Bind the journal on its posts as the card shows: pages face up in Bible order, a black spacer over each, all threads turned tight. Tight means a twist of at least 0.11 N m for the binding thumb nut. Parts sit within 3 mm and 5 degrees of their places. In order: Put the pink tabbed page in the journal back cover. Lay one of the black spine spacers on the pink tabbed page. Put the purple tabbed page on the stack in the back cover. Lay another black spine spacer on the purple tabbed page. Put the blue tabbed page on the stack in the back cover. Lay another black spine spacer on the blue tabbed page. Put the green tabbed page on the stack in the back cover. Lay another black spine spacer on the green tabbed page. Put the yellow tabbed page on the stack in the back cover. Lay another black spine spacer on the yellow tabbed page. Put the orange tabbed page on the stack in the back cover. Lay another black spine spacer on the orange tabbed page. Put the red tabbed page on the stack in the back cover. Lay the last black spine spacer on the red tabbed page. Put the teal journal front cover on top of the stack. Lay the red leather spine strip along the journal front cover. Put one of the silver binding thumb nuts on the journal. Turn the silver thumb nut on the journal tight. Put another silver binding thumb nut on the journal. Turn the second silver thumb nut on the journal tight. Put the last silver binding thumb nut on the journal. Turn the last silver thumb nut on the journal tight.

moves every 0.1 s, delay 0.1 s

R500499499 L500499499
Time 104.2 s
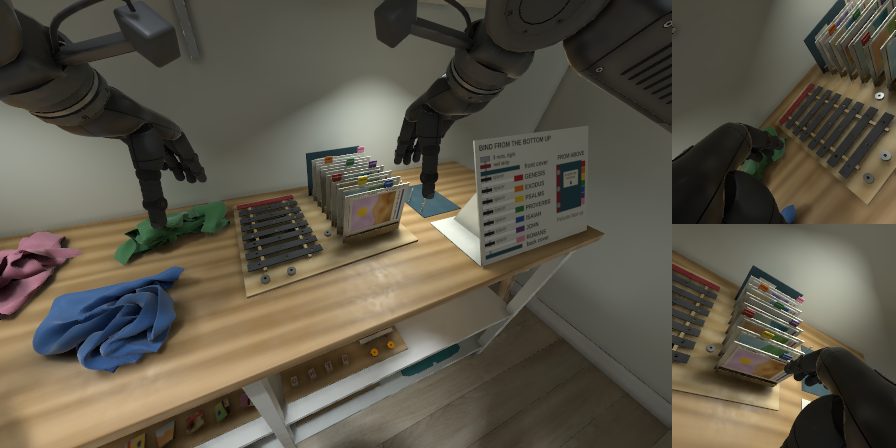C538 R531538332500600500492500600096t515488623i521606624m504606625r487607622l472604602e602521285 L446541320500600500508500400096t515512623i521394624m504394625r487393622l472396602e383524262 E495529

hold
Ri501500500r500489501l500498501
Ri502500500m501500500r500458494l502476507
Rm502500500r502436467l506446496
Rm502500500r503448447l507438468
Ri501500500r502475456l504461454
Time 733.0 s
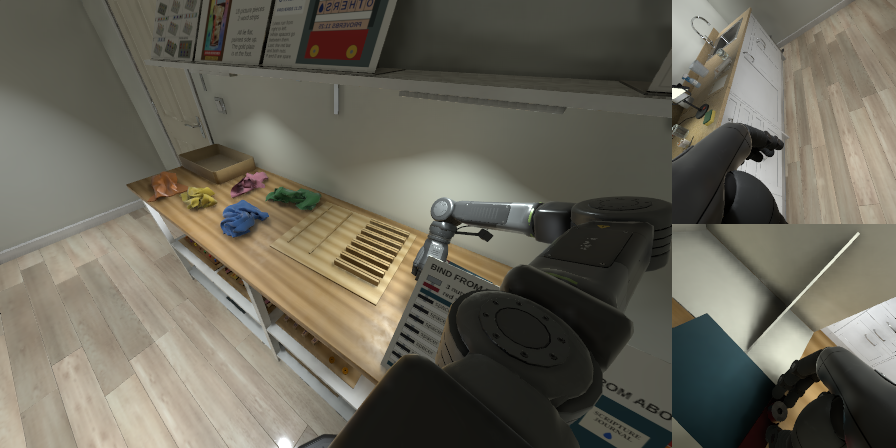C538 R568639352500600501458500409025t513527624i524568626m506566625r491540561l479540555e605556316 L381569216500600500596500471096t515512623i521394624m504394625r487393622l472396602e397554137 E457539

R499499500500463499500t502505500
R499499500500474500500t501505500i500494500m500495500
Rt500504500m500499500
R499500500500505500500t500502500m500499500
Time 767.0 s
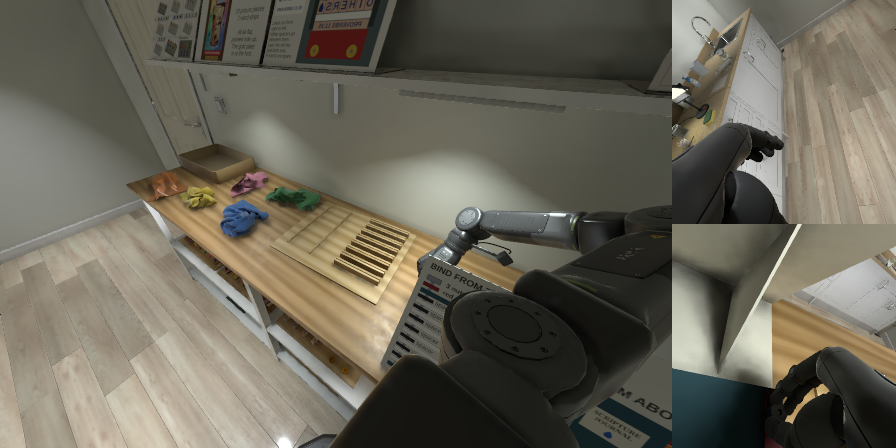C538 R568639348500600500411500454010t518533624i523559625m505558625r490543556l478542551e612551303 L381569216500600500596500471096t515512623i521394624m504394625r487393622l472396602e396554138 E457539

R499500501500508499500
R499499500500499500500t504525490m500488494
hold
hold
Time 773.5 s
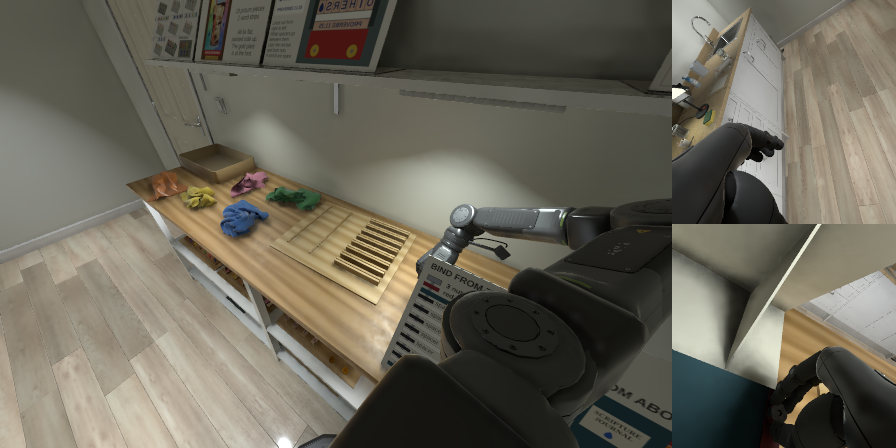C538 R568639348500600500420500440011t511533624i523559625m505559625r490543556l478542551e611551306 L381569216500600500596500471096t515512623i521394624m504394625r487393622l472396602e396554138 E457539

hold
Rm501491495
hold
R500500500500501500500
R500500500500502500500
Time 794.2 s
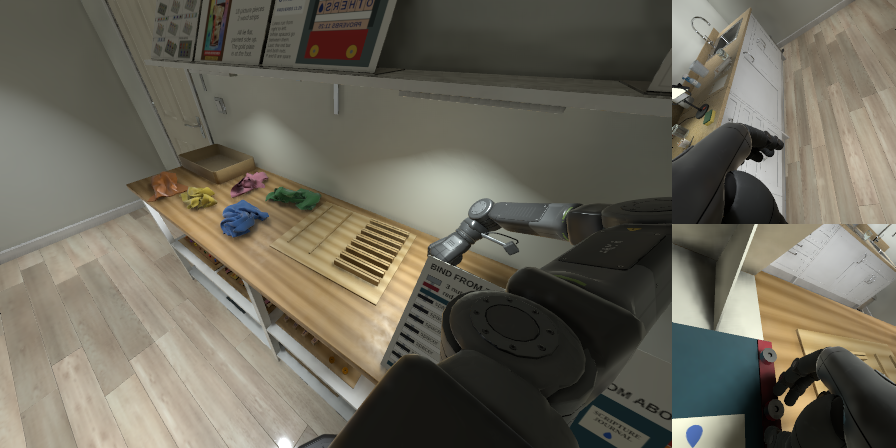C538 R579639361500600500405500468030t514525624i524571626m506569625r490541562l479539556e610552308 L381569216500600500596500471096t515512623i521394624m504394625r487393622l472396602e396554138 E457539

R499494500r500500502l500500502
R499490500r500500502l500500502
R499486501t501500500e503500494
R499485500r500500502e504500491
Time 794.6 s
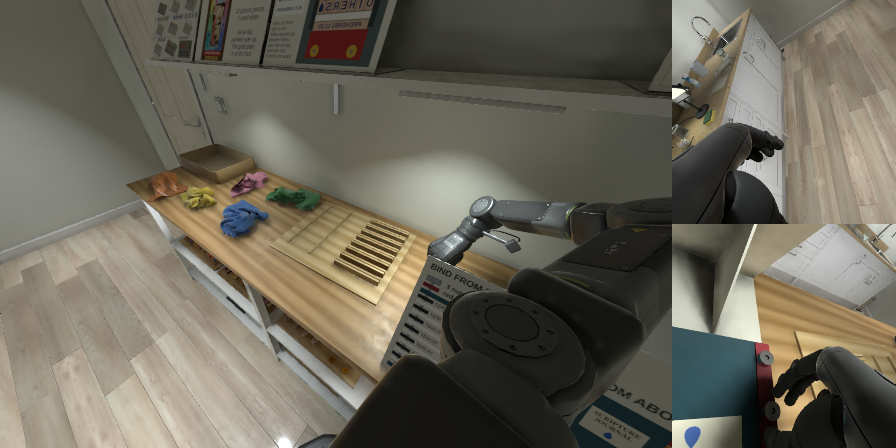C538 R579636360500600500405500468029t514525625i524568626m506569625r490541565l478539558e610551307 L381569216500600500596500471096t515512623i521394624m504394625r487393622l472396602e396554137 E457539

R499488500
R499493500
hold
hold
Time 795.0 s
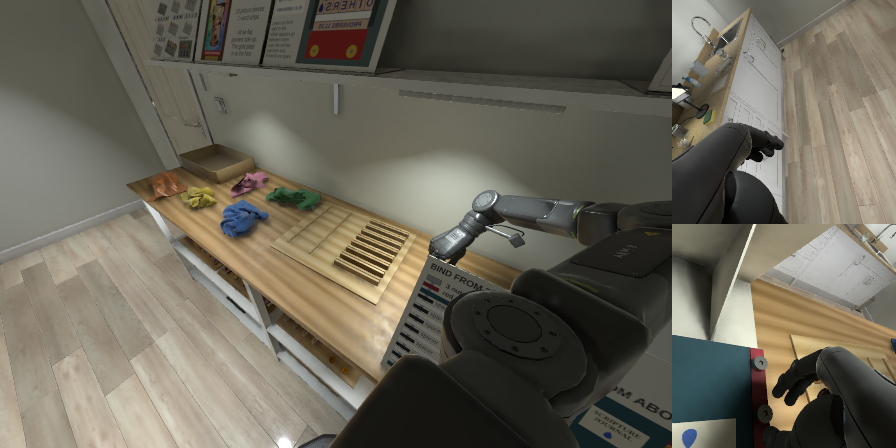C538 R579632361500600500405500468029t515525625i524568626m506569625r490541566l478539559e611551305 L381569216500600500596500471096t515512623i521394624m504394625r487393622l472396602e396554138 E457539

hold
R498493501t500495500i500505500m500505500
R497485502t500498500i500502500m500502500
R493474508t500493500i500507500m500507500l500500501
R488466515t500490500i500510500m500510500
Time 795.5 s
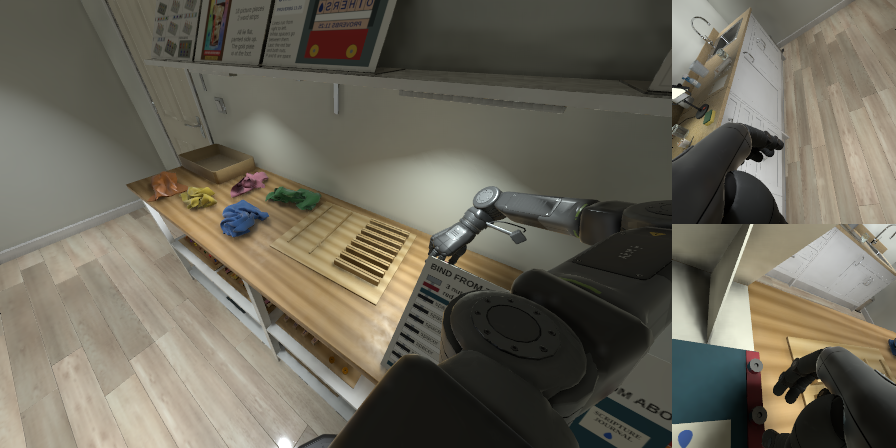C538 R579629361500600500405500468035t515522625i524571626m506572625r490541566l478539559e611551304 L381569216500600500596500471096t515512623i521394624m504394625r487393622l472396602e396554138 E457539

R481465525t500485500i500515500m500515500
R477468531t500482500i500517500m500517500
R476473530t500481500i500518500m500518500
R481478524t500482499i499517499m500518500
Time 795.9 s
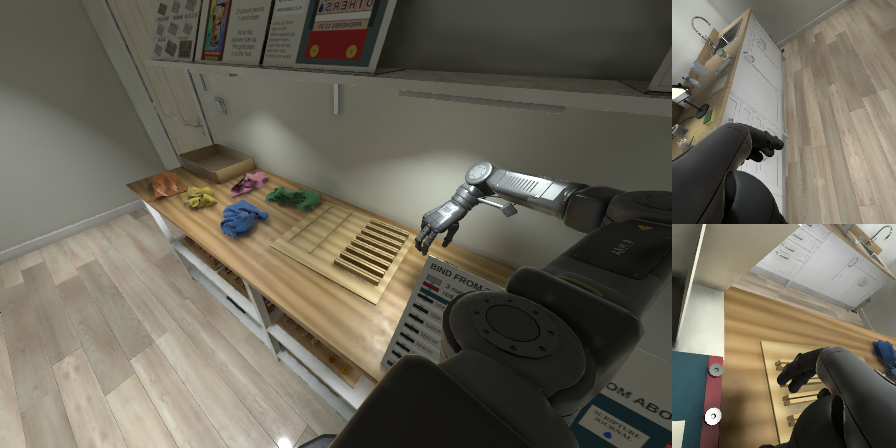C538 R572615371500600500405500468070t515505625i524589626m506589625r490541566l478539560e609551309 L381569216500600500596500471096t515512623i521394624m504394625r487393622l472396602e396554138 E457539

R487484516t500486498i499513499m500514500
R492490510
R496495504i500503499
R497498502
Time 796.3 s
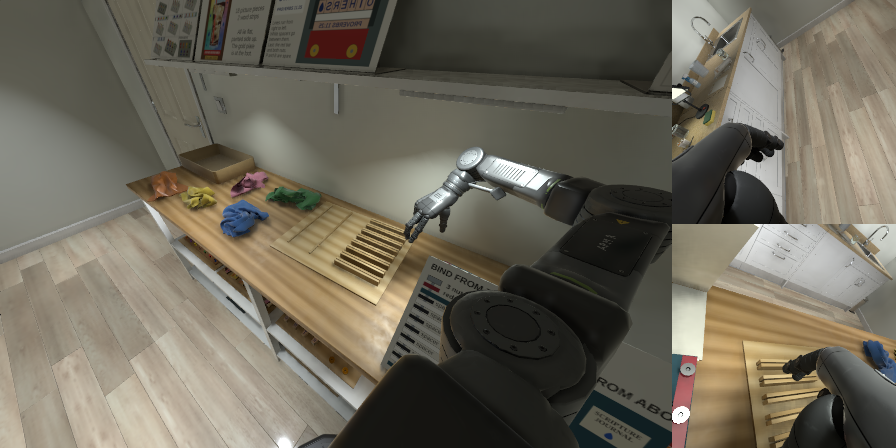C538 R567610377500600500405500468096t515488623i523604625m506606626r490541566l478539560e606552315 L381569216500600500596500471096t515512623i521394624m504394625r487393622l472396602e397554137 E457539

hold
hold
hold
hold
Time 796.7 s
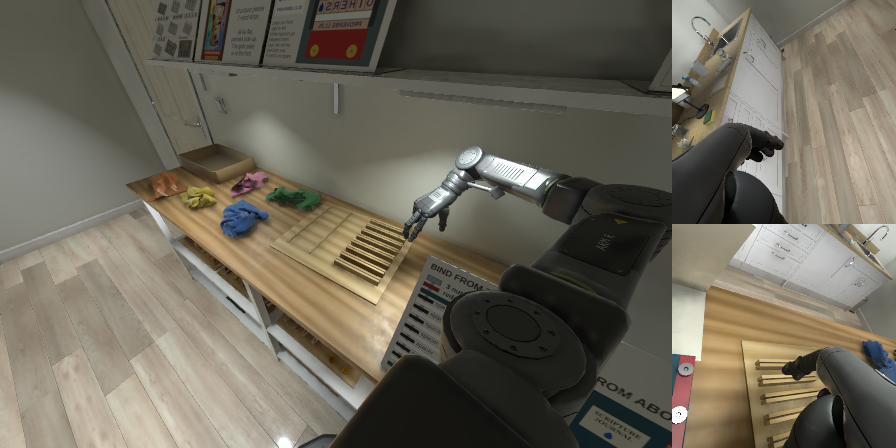C538 R567610377500600500405500468096t515488623i523603625m506606626r490541566l478539560e605552316 L381569216500600500596500471096t515512623i521394624m504394625r487393622l472396602e396554137 E457539

hold
hold
hold
R499499500
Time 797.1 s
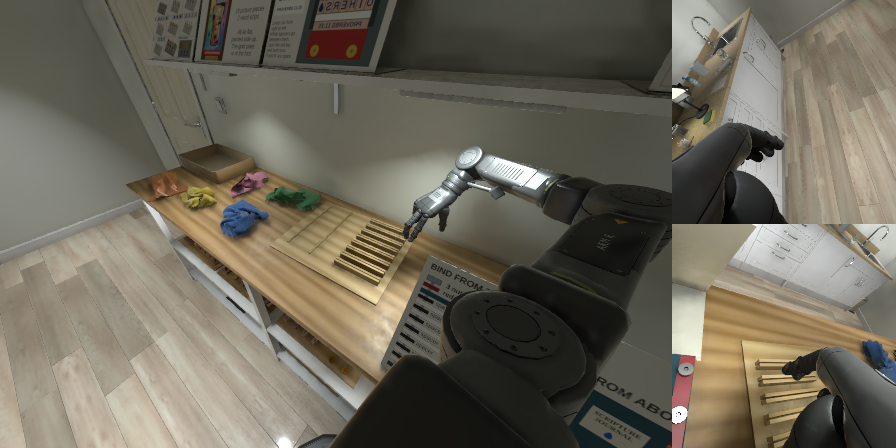C538 R567610377500600500405500468096t515488623i523603625m506606626r490541566l478539560e605552316 L381569216500600500596500471096t515512623i521394624m504394625r487393622l472396602e396554137 E457539

hold
hold
hold
hold
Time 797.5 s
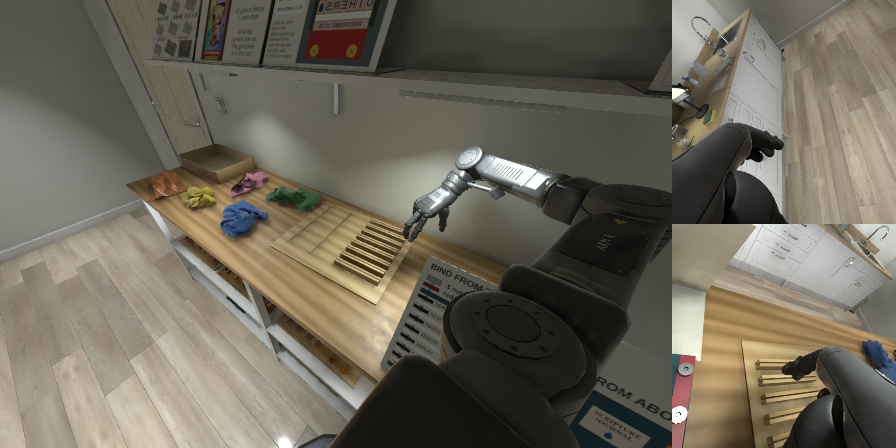C538 R567610377500600500405500468096t515488623i523603625m506606626r490541566l478539560e605552316 L381569216500600500596500471096t515512623i521394624m504394625r487393622l472396602e396554137 E457539

done
